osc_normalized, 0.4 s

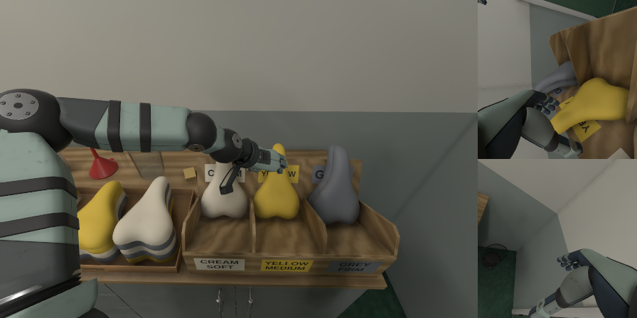R 446 -412 1341, 1 -1 -100, 91 -42 1, 81, tips 13 -10 103, 18 89 104, 3 90 105, -11 90 102. L 557 136 1131, 54 21 -82, -36 93 0, 71, tips 12 2 105, 18 -81 105, 3 -81 105, -10 -82 102. Base. Head 23 41. Camera 131 33 1548, 69 29 -66, 39 -92 0

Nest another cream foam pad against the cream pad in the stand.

[0.001, 0.008, 0.002, 0.000, 0.000, 0.000, -1.00, 0.000, 0.000, 0.000, 0.000, 0.000, 0.000, 0.000, 0.000, 0.000, 0.000, 0.000, 0.000, -0.222, 0.581, -0.021, -0.093, 0.250, 0.005, -0.76, 0.000, 0.000, 0.000, 0.000, 0.000, 0.000, 0.000, 0.000, 0.000, 0.000, 0.000, 0.000, 0.000, 0.000, 0.000, 0.000, 0.000]
